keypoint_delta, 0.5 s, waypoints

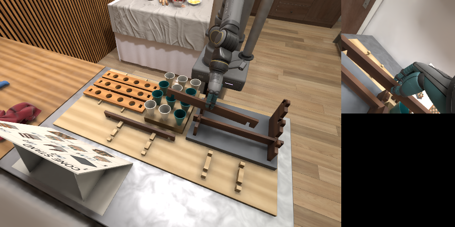R 149 451 423, -7 98 -16, -38 -18 -91, 7, tips 10 30 105, 19 50 106, 4 50 106. Base. Camera 636, 1 77 64, 100 -1 0

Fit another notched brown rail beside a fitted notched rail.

R629492520491496477496495490t502518493i498493497m500492496 B500500500
